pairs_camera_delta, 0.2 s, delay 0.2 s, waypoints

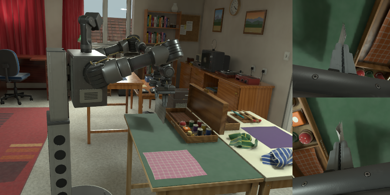R 113 44 1569, -5 96 27, -98 1 -21, 2. L 74 -10 1753, -5 96 27, 98 -1 21, 2. Base. Camera 642, 5 -96 -27

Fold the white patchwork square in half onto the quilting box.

R: position x=+14 y=-11 z=+44 rotation rx=+0.1 ry=+1.1 rz=+0.2 grip=+3 | L: position x=+13 y=-12 z=+44 rotation rx=-0.1 ry=+1.0 rz=+0.5 grip=+2 | base forward=+0 left=+0 turn_left=+0.0
